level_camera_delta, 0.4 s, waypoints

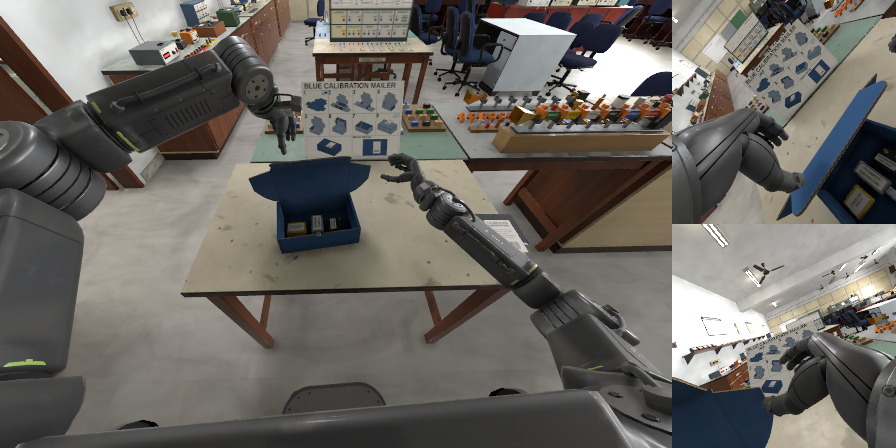R 148 385 529, -84 23 50, 40 -37 84, 48, tips 12 9 105, 18 70 106, 3 70 105, -11 70 102, -23 72 92. L -118 294 503, 0 100 0, -14 0 -99, 48, tips 12 -9 104, 18 -70 105, 3 -70 105, -11 -70 102, -23 -72 92. Base. Head -4 50. Camera 591, 0 77 64, 100 0 0

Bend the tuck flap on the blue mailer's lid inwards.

R443447444540515453499t500500500i500500500m500500500r500500500 L500500500500500500501t500500500i500500500m500500500r500500500l500501500 B500500500
